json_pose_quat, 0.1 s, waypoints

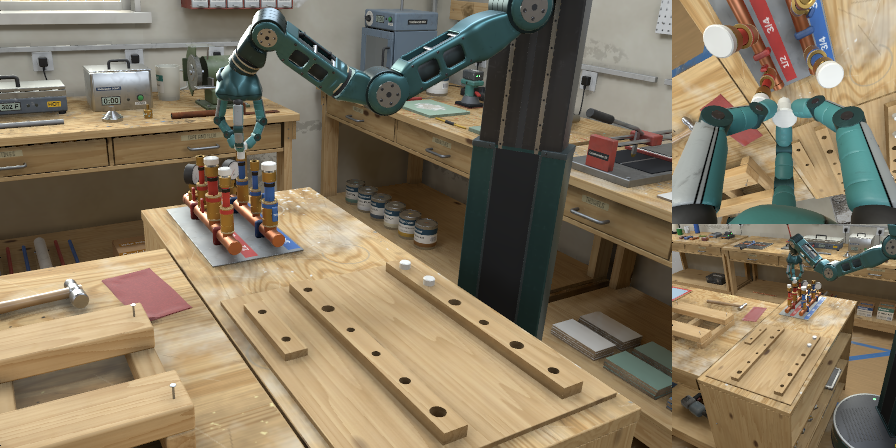R 465 -443 246, 0 0 -100, -7 100 0, 18, tips 0 -16 151, 15 9 151, -16 9 152. Base. Camera 1510 380 594, -81 -46 -37, -50 87 3
{"arm": {"position": [0.465, -0.443, 0.246], "rotation": [0.001, -0.034, 0.999, 0.001], "gripper": 0.018, "thumb": [0.000, -0.016, 0.151], "index": [0.015, 0.009, 0.151], "middle": [-0.016, 0.009, 0.152]}, "base": [0.000, 0.000, 0.000]}

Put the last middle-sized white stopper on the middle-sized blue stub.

{"arm": {"position": [0.423, -0.483, 0.256], "rotation": [0.001, -0.026, 1.000, 0.000], "gripper": 0.031, "thumb": [0.000, 0.016, 0.129], "index": [-0.024, -0.014, 0.115], "middle": [0.023, -0.014, 0.117]}}
